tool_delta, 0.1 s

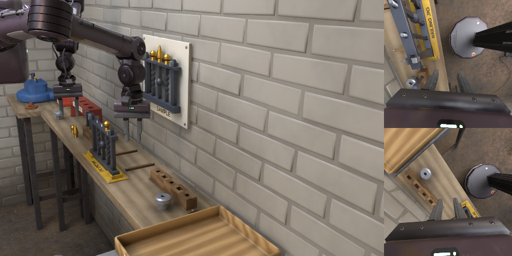R -179 418 1154, -1 100 1, -100 -1 -3, 26. L -492 447 1508, 0 100 0, -95 0 -32, 46. Base. Camera 1458, 1 31 95, 100 -3 0

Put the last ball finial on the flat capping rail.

R500500500500500500500 L454510500500500466500 B500500500
